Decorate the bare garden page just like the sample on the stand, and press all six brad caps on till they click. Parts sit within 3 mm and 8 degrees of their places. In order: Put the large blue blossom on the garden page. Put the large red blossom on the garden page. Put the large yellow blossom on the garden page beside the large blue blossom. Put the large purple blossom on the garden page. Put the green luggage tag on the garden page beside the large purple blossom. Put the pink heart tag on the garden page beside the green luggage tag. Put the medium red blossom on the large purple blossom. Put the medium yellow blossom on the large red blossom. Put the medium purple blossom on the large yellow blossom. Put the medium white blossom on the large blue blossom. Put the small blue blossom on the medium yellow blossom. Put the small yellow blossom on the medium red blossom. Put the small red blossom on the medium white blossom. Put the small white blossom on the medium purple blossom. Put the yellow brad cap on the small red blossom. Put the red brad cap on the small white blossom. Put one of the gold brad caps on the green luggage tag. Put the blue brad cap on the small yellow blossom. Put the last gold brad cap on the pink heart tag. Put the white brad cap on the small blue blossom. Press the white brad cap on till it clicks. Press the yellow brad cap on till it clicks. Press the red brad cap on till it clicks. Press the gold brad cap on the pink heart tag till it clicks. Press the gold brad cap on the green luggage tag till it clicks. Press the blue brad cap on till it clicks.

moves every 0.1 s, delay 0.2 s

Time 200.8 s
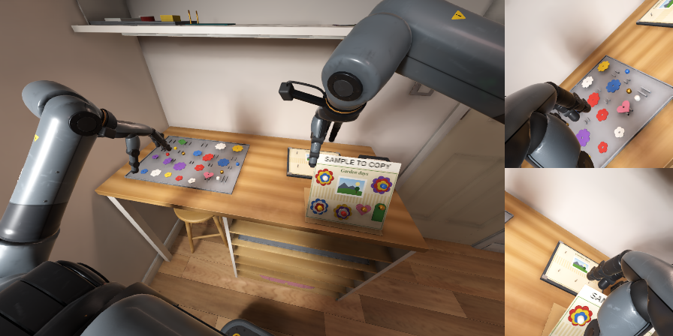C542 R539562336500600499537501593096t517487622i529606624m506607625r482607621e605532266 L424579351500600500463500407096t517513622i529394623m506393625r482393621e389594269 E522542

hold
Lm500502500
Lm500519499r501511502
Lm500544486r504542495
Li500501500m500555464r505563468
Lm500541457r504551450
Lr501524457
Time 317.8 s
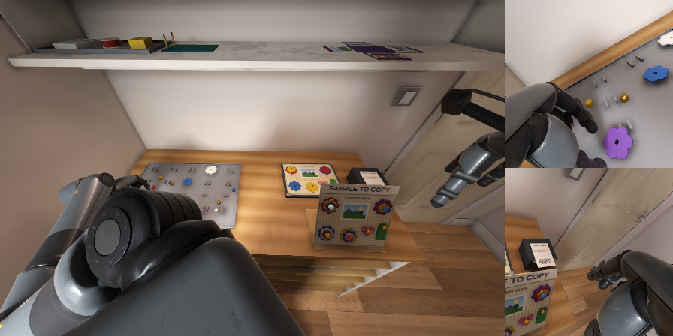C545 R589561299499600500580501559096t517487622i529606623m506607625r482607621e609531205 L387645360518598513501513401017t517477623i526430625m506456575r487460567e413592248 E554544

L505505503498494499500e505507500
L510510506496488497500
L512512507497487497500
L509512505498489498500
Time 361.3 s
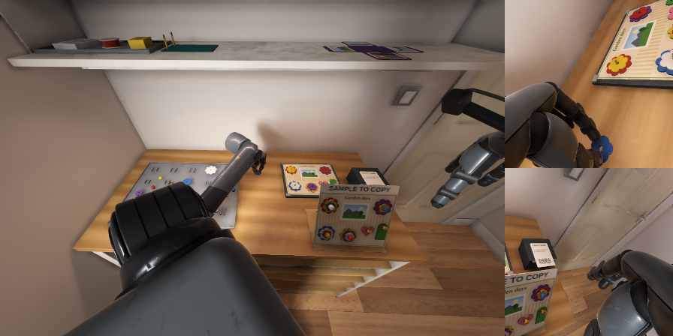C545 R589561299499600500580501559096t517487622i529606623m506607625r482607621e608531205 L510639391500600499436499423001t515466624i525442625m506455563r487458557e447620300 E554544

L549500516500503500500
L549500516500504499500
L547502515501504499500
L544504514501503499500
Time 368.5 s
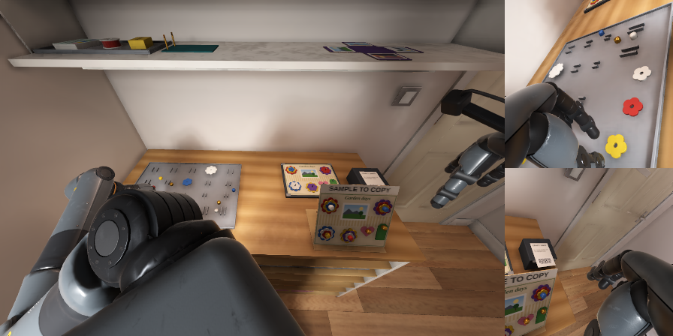C545 R589561299499600500580501559096t517487622i529606623m506607625r482607621e609531205 L402645344501600500427501431006t517470624i525438625m506456575r487460566e416595247 E554544

L504506499
L507513497
L506514497
L504512498
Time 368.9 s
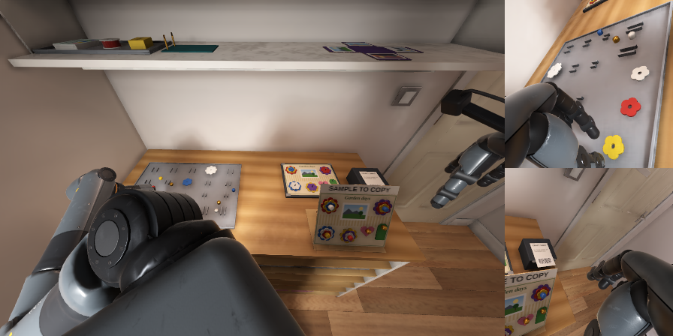C545 R589561299499600500580501559096t517487622i529606623m506607625r482607621e609531205 L404647343500600500427500431006t517470624i525438625m506456575r487460566e416596246 E554544

L502510499
L500507499
hold
hold
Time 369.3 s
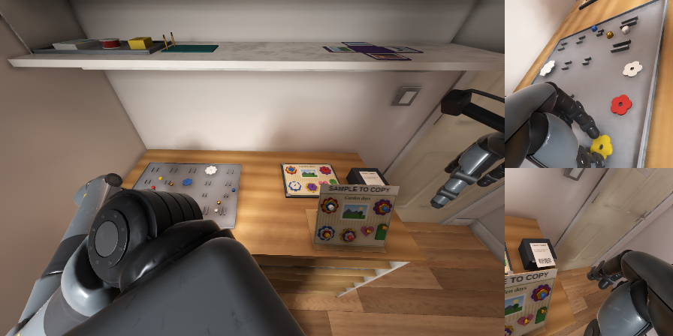C545 R589561299499600500580501559096t517487622i529606623m506607625r482607621e608531205 L405652343500600500427501431006t517470624i525438625m506456575r487460566e418598246 E554544

Lt500495500i499506500
hold
Lt500495500i499507500
L499502499t500495500i499508499
Lt501500500i499508499
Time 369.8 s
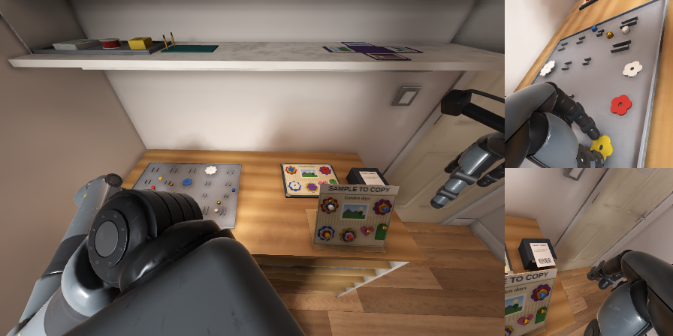C545 R589561299499600500580501559096t517487622i529606623m506607625r482607621e608531205 L405652343501600501427501431002t516467624i525440626m506456575r487460566e418598246 E554544

Lt501496498i500507497m500500499
Lt501492497i499510495m500500497r500500497
Lt501490497
L499499499m500500497r500500497
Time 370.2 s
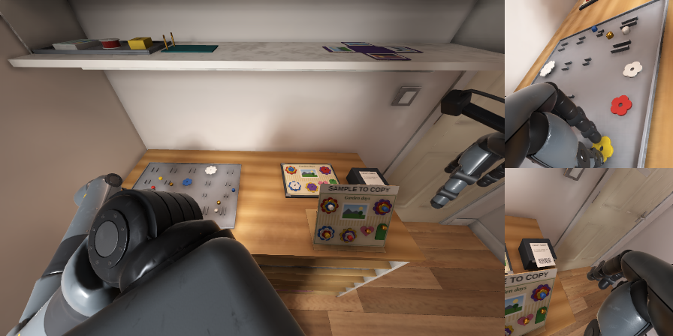C545 R589561299499600500580501559096t517487622i529606623m506607625r482607621e608531205 L405652343501600501427501431001t517467624i524444626m506456575r487460566e418598246 E554544

L499496500m500500497r500500497
Lm500500497r500500497
L500498500
Lm500500497r500500497
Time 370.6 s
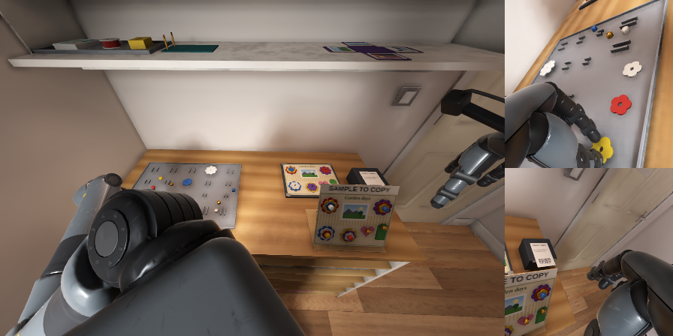C545 R589561299499600500580501559096t517487622i529606623m506607625r482607621e608531205 L405651343500600500427500431001t516467624i524443625m506456571r487460563e418597246 E554544

hold
L500498500
L503488501m500500497r500499498
L508478503500499500500
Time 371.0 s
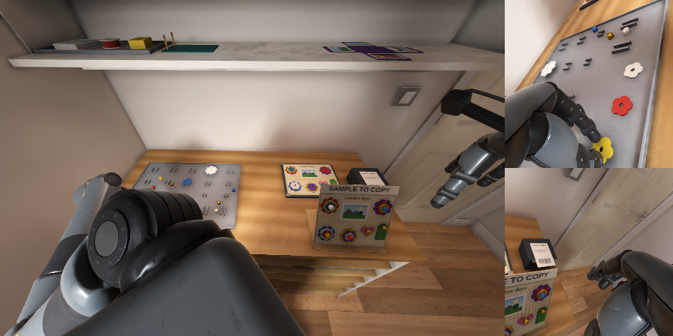C545 R589561299499600500580501559096t517487622i529606623m506607625r482607621e608531205 L405651343500600500427500431001t516467624i524443625m506456567r487460559e418597246 E554544

L521475507500498500500
L534478512500498500500m500499498r500499499
L543486516500498500500
L548494517500497500500
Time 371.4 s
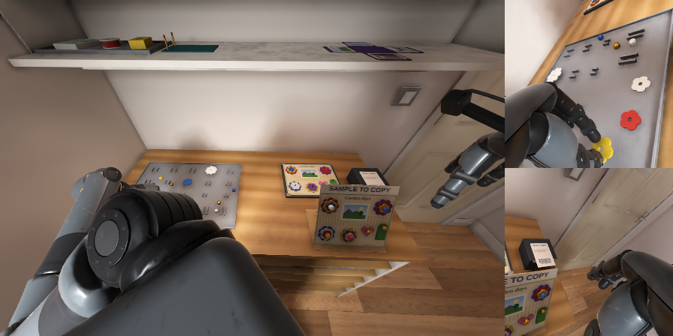C545 R589561299499600500580501559096t517487622i529606623m506607625r482607621e609531205 L409643344500600500428500430001t516467624i524443625m506456565r487459557e417596244 E554544

L549499517500497500500
L550500517500497500500
L550500517500498500500e508517515
L549500517500498500500e509519517
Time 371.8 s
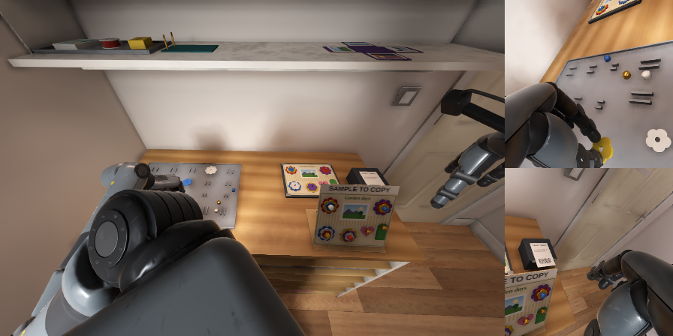C545 R589561299499600500580501559096t517487622i529606623m506607625r482607621e608531205 L429639351500600500431500427002t516467624i524443625m506455563r487458556e419599246 E554544

L549501517500498500500
L549500517501497500500e503511522
L549500517501497500500e498506524
L549500517500498499500
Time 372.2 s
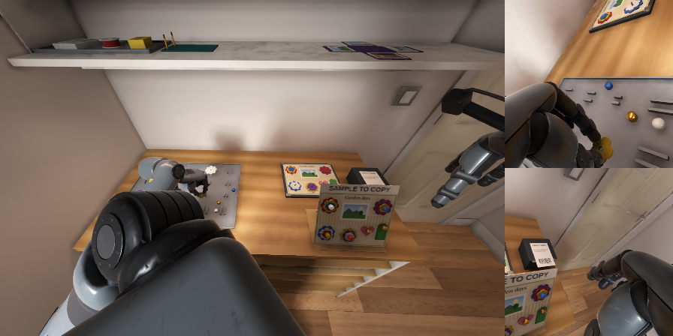C545 R589561299499600500580501559096t517487622i529606623m506607625r482607621e608531205 L451639358500600499434499425002t516467624i524443625m506455563r487458556e422606254 E554544

L550500517500498499500
L550501516500497500500
L549501516
L550500516501498500500
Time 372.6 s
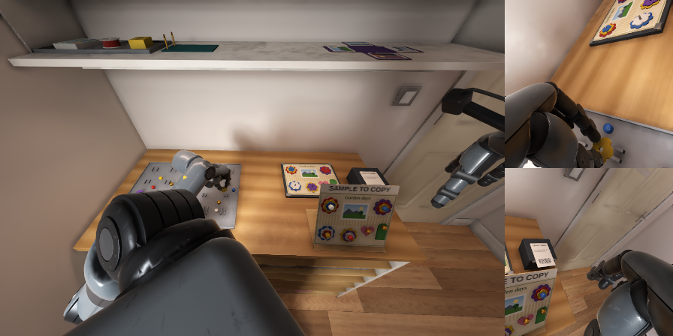C545 R589561299499600500580501559096t517487622i529606623m506607625r482607621e609531205 L473639366500600500437500422002t516467624i524443625m506455563r487458556e424611267 E554544

L550500516501497500500
L549500516500497500500
L549500516
L550500516500498499500
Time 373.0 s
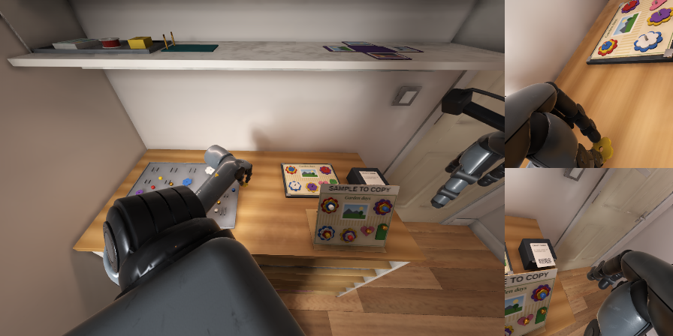C545 R589561299499600500580501559096t517487622i529606623m506607625r482607621e608531205 L495639372500600500441500419002t516467624i524443625m506455563r487458556e434618281 E554544

L550500516500497499500
L551500516
L550500516501498500500
L550500516501497500500
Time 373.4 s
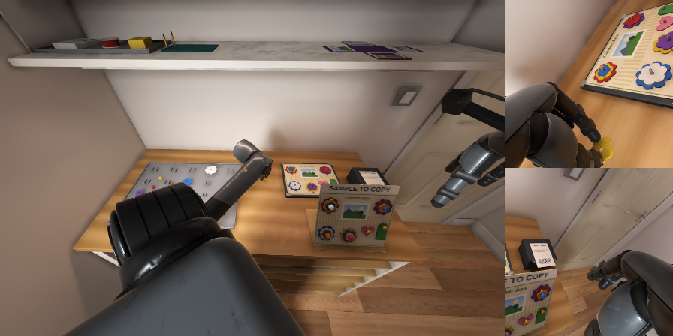C545 R589561299499600500580501559096t517487622i529606623m506607625r482607621e608531205 L516639380500600499444500417002t516467624i524443625m506455563r487458556e448622296 E554544

L550500515
L551500515500498500500
L549501515500497500500
L550501515
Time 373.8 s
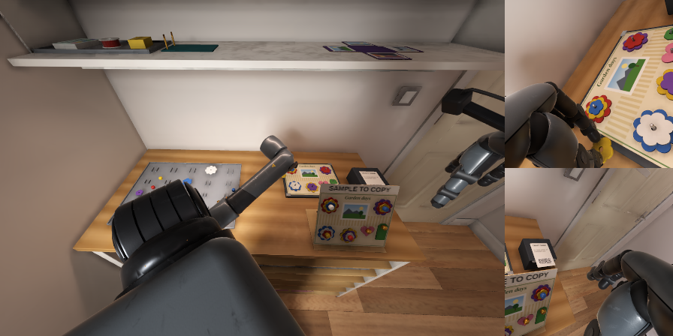C545 R589561299499600500580501559096t517487622i529606623m506607625r482607621e608531205 L538639387500600500447500415002t516467624i524443625m506455563r487458556e465621307 E554544

L550500515501498499500
L550500515501497499500
L549501514
L550501515500498499500
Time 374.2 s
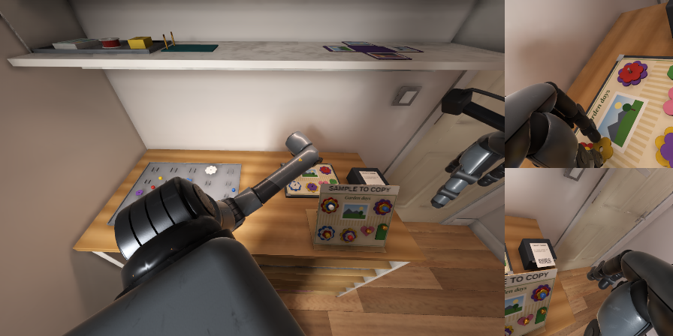C545 R589561299499600500580501559096t517487622i529606623m506607625r482607621e608531205 L560639394499600500451500413002t516467624i524443625m506455563r487458556e483616316 E554544

L548503514500497499500
L544505512
L533509509501499500500
L522510506
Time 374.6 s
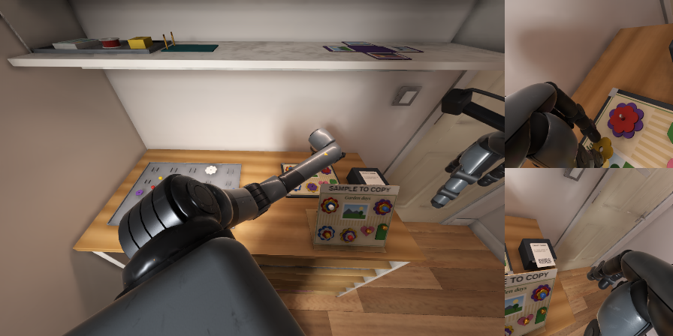C545 R589561299499600500580501559096t517487622i529606623m506607625r482607621e608531205 L581639401500600499454499411002t516467624i524443625m506455563r487458556e502605322 E554544

L511508502
hold
hold
hold
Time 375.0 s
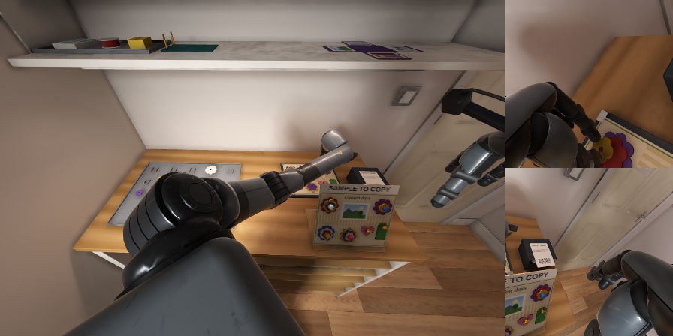C545 R589561299499600500580501559096t517487622i529606623m506607625r482607621e608531205 L592642405499600500456500410002t516467624i524443625m506455563r487458556e513596324 E554544

L500501499500497499500
L500502499500495500500
L500503499
L500503499500499500500
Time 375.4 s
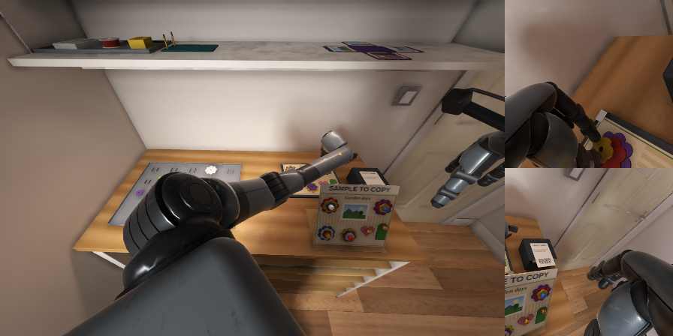C545 R589561299499600500580501559096t517487622i529606623m506607625r482607621e608531205 L592643405500600500457500410002t516467624i524443625m506455563r487458556e513597323 E554544

L500504500
L500504500
hold
hold
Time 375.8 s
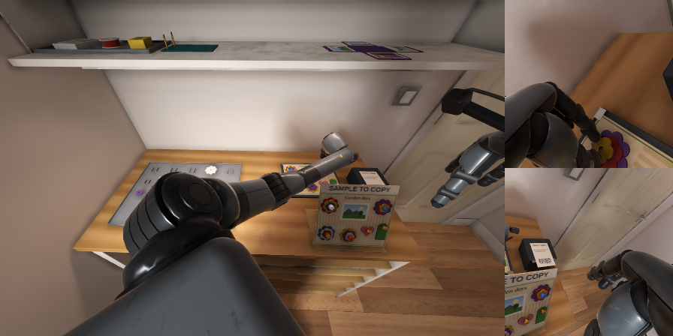C545 R589561299499600500580501559096t517487622i529606623m506607625r482607621e608531205 L592644405500600500460500408002t516467624i524443625m506455563r487458556e513597323 E554544

hold
L499503500
L499506500
hold
L500501500
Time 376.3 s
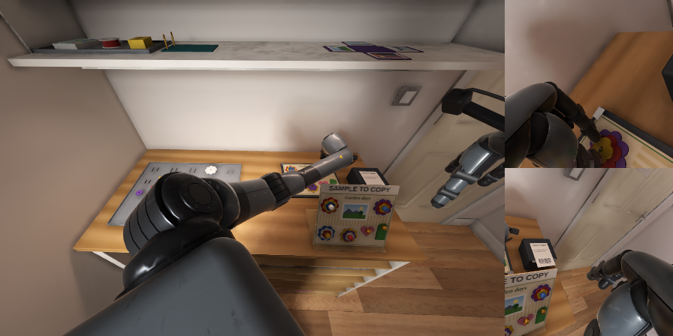C545 R589561299499600500580501559096t517487622i529606623m506607625r482607621e608531205 L592645405500600500460500408002t516467624i524443625m506455563r487458556e513597323 E554544

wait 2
Lt502491497i499508497m500500501r500500501
Lt502496499i500503499m500501505r500501504
Lt501501500i500496500m500502508r500503507
Lt501502500i501494500m500500506r500503507
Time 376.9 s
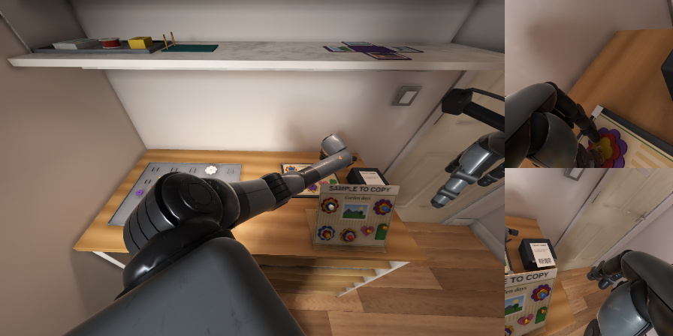C545 R589561299499600500580501559096t517487622i529606623m506607625r482607621e608531205 L592646405500600500460500408002t516468624i524443625m506455563r487458557e513597323 E554544

Lt501503500i501494500m500500506r500500506
Li500494500m500499505r500499504
Lt500501500
Li500499500
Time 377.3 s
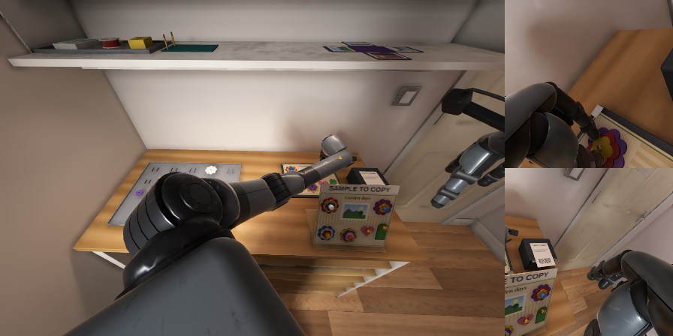C545 R589561299499600500580501559096t517487622i529606623m506607625r482607621e608531205 L592646405500600500460500408005t517469624i525439625m506456571r487461565e513597323 E554544

L500498500i500501500
L500496500t500501500i500502500
L495493499
L485491496500501500500
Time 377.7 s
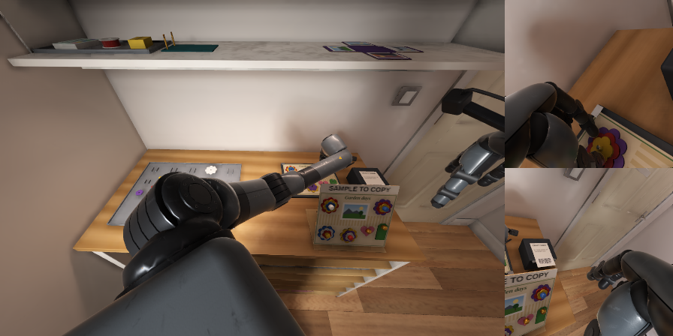C545 R589561299499600500580501559096t517487622i529606623m506607625r482607621e608531205 L592646404500600500460500408007t517470624i525436625m506456575r487460567e513597323 E554544

L473492491500502500500
L461495487500502500500
L453497485500503500500
L449498484500504500500t500499500
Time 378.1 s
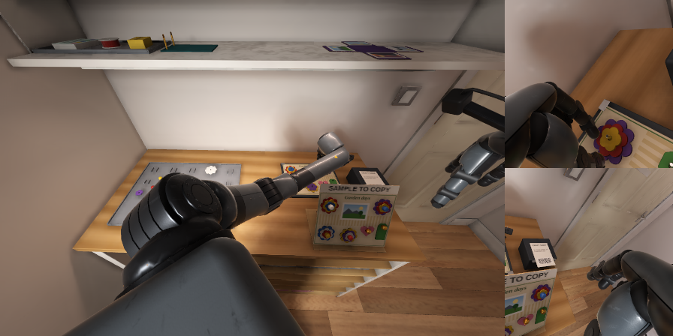C545 R589561299499600500580501559096t517487622i529606623m506607625r482607621e608531205 L585643402500600500458500409007t517471624i525437625m506456575r487460567e506603322 E554544

L449499483499504500500
L449500482499504500500
L449500483499504501500
L448500483499504501500
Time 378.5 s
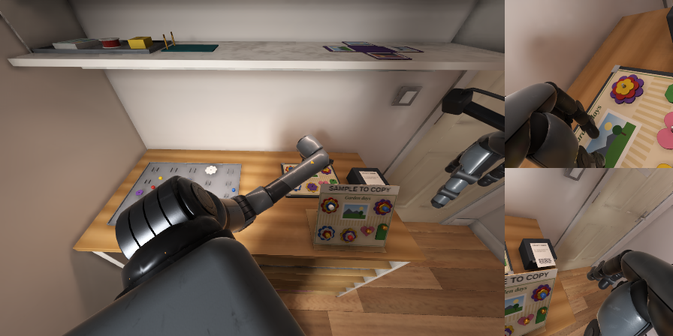C545 R589561299499600500580501559096t517487622i529606623m506607625r482607621e608531205 L565642395501600501453501412007t517470624i525437625m506456575r487460567e487616315 E554544

L448500482500504500500
L448500482500504500500
L449500482499504501500e456502479
L449500482499504501500
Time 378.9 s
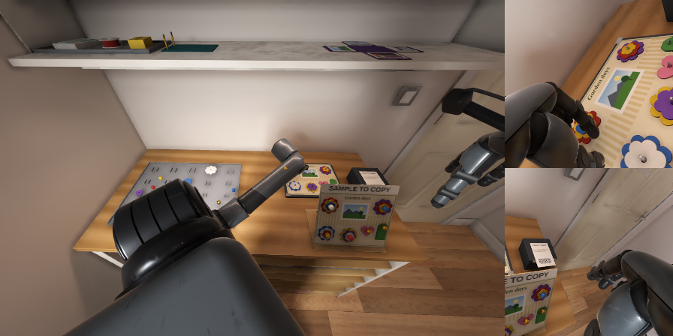C545 R589561299499600500580501559096t517487622i529606623m506607625r482607621e608531205 L543642387501600501448501415006t517470624i525437625m506456575r487460567e467622306 E554544

L449500482499505500500
L449500483500504500500
L449500482500504500500
L449500481499504500500
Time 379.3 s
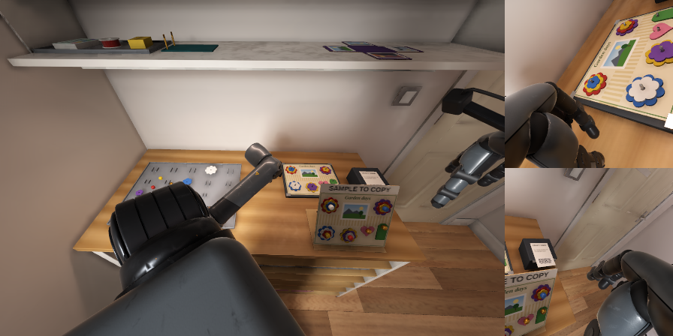C545 R589561299499600500580501559096t517487622i529606623m506607625r482607621e608531205 L521642378500600500442501418006t517470624i525437625m506456575r487460567e449622295 E554544

L450500482499504500500
L449500483500504501500
L449499482500504501500
L450499482500504500500
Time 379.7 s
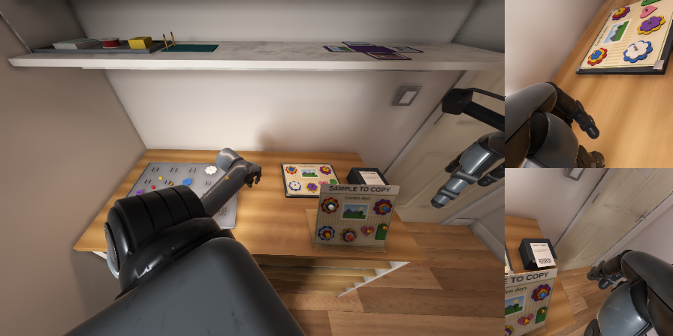C545 R589561299499600500580501559096t517487622i529606623m506607625r482607621e608531205 L499642371501600500437501422006t517470624i525437625m506456575r487460567e433618281 E554544

L449500482500504500500
L449500482500504500500
L450499482499504500500e485477469
L450499481499504500500
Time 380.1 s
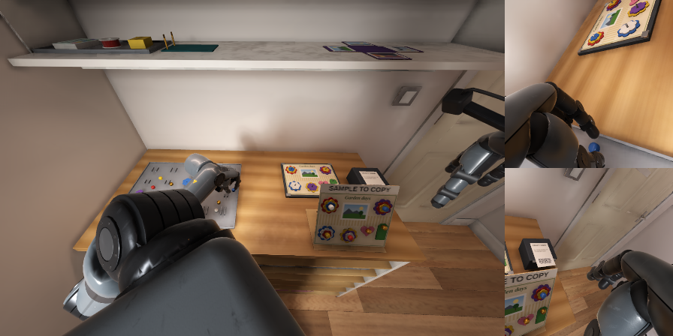C545 R589561299499600500580501559096t517487622i529606623m506607625r482607621e608531205 L476642363500600501432501427006t517470624i525437625m506456575r487460567e421608266 E554544

L450500481500504500500
L450500482500504501500
L450499481500504501500
L450500481500504500500
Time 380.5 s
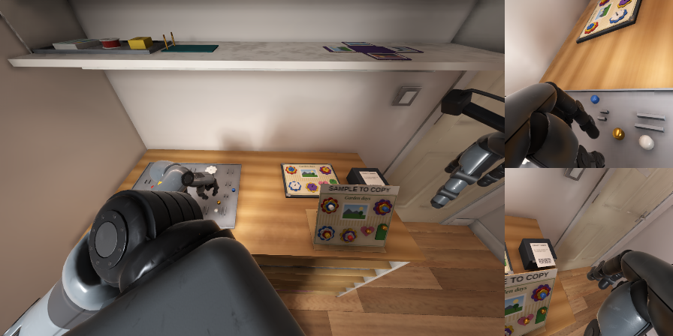C545 R589561299499600500580501559096t517487622i529606623m506607625r482607621e608531205 L455643354500600501428501431006t517470624i525437625m506456575r487460567e415598252 E554544

L450500482499504500500e498487486
L451501482499504500500e508503490
L458504484499503500500e514515494
L469509487499503500500e511514498
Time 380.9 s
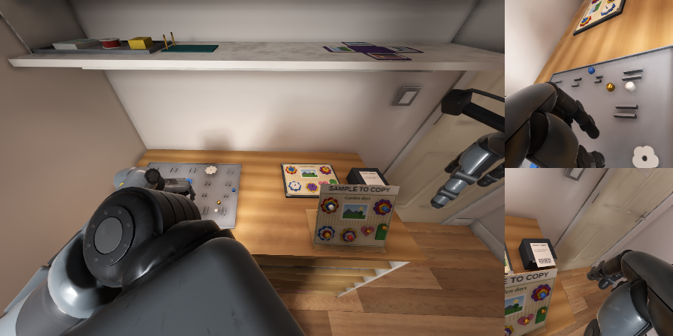C545 R589561299499600500580501559096t517487622i529606623m506607625r482607621e608531205 L433643347500600501423500436006t517470624i525437625m506456575r487460567e413589244 E554544

L480509492
L491504497
hold
hold
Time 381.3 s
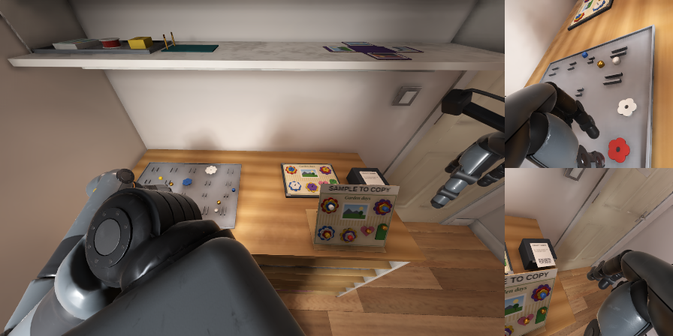C545 R589561299499600500580501559096t517487622i529606623m506607625r482607621e608531205 L418645341500600500421501439006t517470624i525437625m506456575r487460567e417594242 E554544

hold
L504506497
L507512494500499500500
L506513495
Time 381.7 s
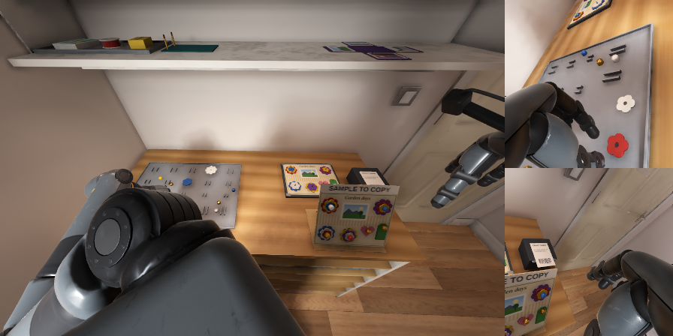C545 R589561299499600500580501559096t517487622i529606623m506607625r482607621e608531205 L417645341500600500421500439006t517470624i525437625m506456575r487460567e417594242 E554544

L504512497
L502510498
L500507499
L500503500
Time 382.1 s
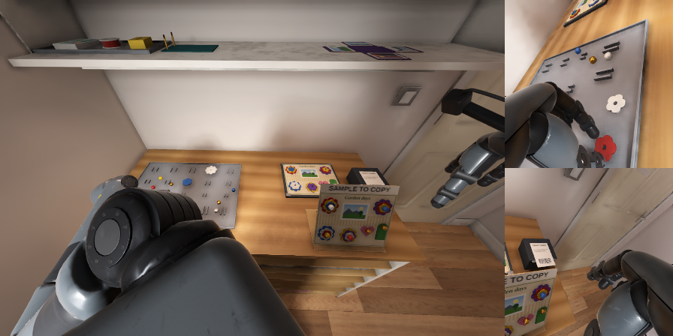C545 R589561299499600500580501559096t517487622i529606623m506607625r482607621e608531205 L420651339500600500421500438006t517470624i525437625m506456575r487460567e419595240 E554544

hold
L500502500
hold
Lt500497500i500501501
Lt500495500i500503501
Lt500495500i500504500
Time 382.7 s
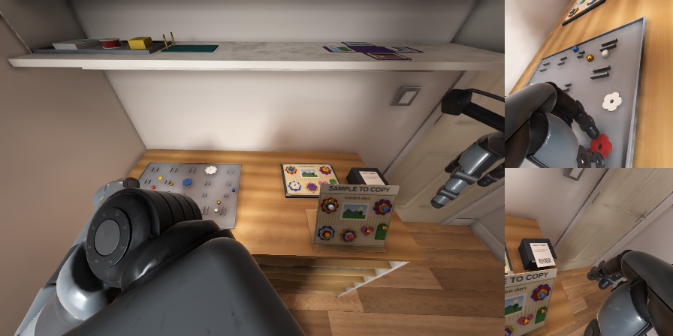C545 R589561299499600500580501559096t517487622i529606623m506607625r482607621e608531206 L420652339500600500421500438006t517470624i525438624m506456575r487460567e420596240 E554544

Lt500495500i500506500
Lt500500499i499507500
hold
Lt500497499i499507499
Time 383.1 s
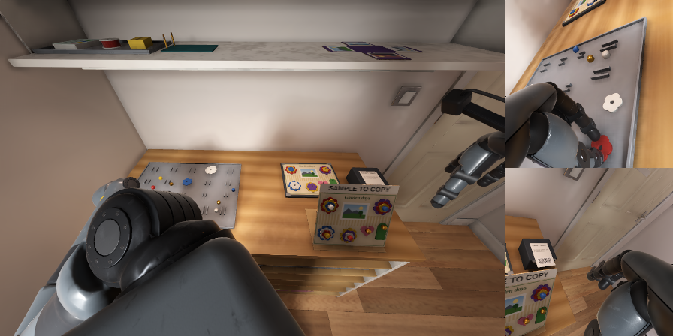C545 R589561299499600500580501559096t517487622i529606623m506607625r482607621e608531206 L420652339500600500421500438001t517466624i525441626m506456575r487460567e420596240 E554544

Lt501493499i500507497m500500499r500500499
Lt501489498i499510495m500500497r500500497
hold
Lm500500497r500500497
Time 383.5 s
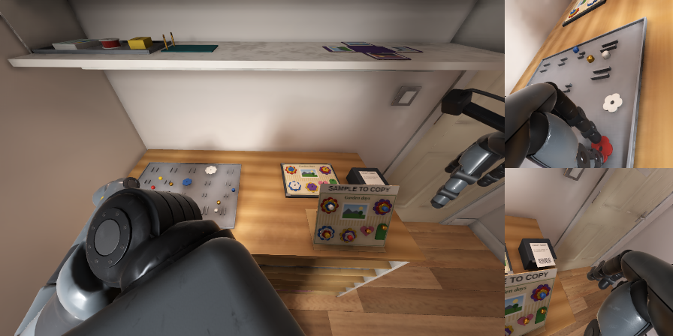C545 R589561299499600500580501559096t517487622i529606623m506607625r482607621e608531205 L420652339500600500421500438001t516467624i524443626m506456575r487460566e420596240 E554544

L499500500m500500497r500500497
L499497500m500500497r500500497
hold
L500498500m500500497r500500497
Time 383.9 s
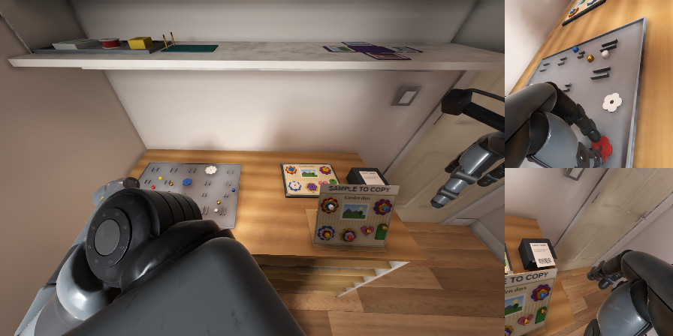C545 R589561299499600500580501559096t517487622i529606623m506607625r482607621e608531205 L420652339500600500421500438001t516466624i524442626m506456570r487460562e420596240 E554544

hold
hold
L503489501500501500500m500500497r500499498
L508478503500503500500
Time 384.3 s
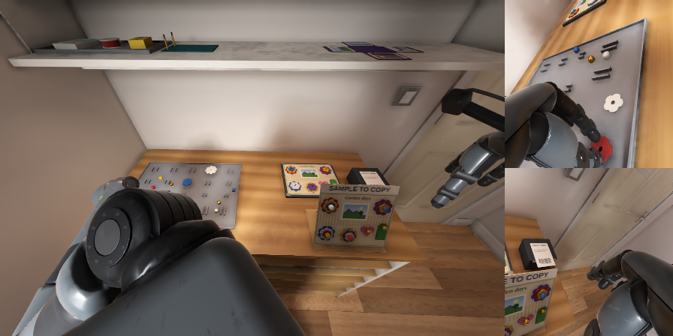C545 R589561299499600500580501559096t517487622i529606623m506607625r482607621e608531205 L420651339500600500421500438001t516467624i524442626m506456567r487460559e419596240 E554544

L520475506500506500500
L534479510500509500500m500499498r500499499
L544487513500510500500
L548495515500511499500
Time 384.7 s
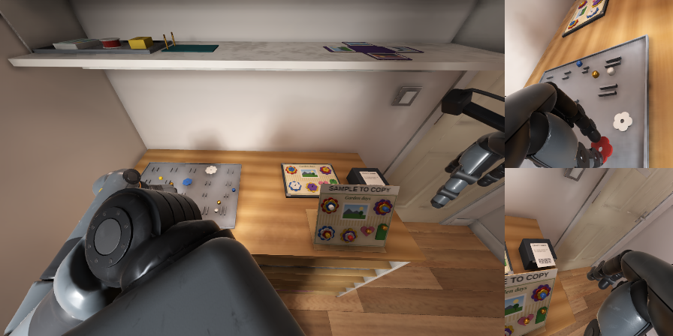C545 R589561299499600500580501559096t517487622i529606623m506607625r482607621e609531205 L426642341500600500417500444001t516467624i524442626m506456565r487459557e418594241 E554544

L549499515500511499500
L549500515500511500500
L549500515500511500500
L549500515500511499500
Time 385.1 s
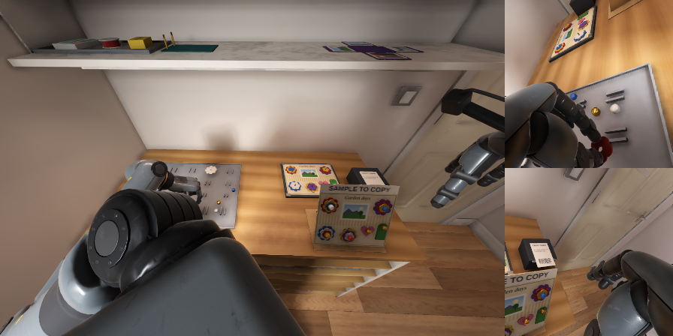C545 R589561299499600500580501559096t517487622i529606623m506607625r482607621e608531205 L447640347500600500409500458001t516467624i524442625m506455563r487458557e415596249 E554544

L549500515500510499500
L550500515500511500500
L549500514500511500500e508513540
L549500514501511499500
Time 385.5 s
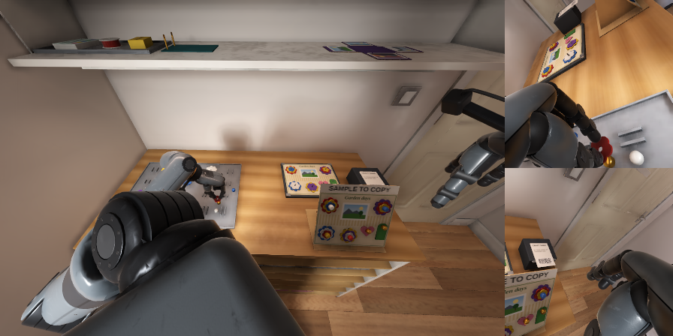C545 R589561299499600500580501559096t517487622i529606623m506607625r482607621e608531205 L469640353500600500404500473001t516467624i524442625m506455563r487458557e414601264 E554544

L550500514501511499500
L549500514500511500500
L549500514500510500500
L549500514500510499500
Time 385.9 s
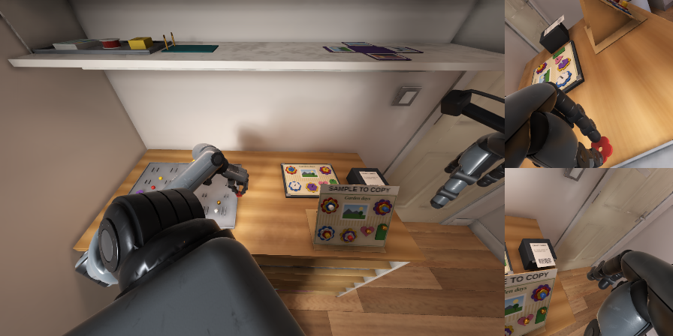C545 R589561299499600500580501559096t517487622i529606623m506607625r482607621e608531205 L490640359500600500400500490001t516467624i524442625m506455563r487458557e418606283 E554544

L550499514500511499500
L550499513500511499500
L550499513501511499500
L549500513501511499500e537502534
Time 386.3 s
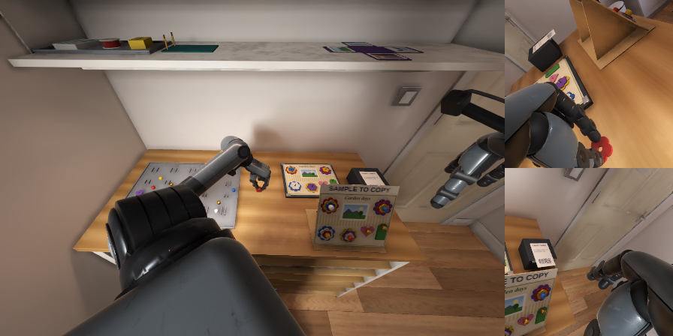C545 R589561299499600500580501559096t517487622i529606623m506607625r482607621e609531205 L512640365499600499400499506001t516467624i524442625m506455563r487458557e428609302 E554544

L549500513500511499500e540501532
L549500513500511499500e542498531
L548501512501510499500
L543504510501509499500
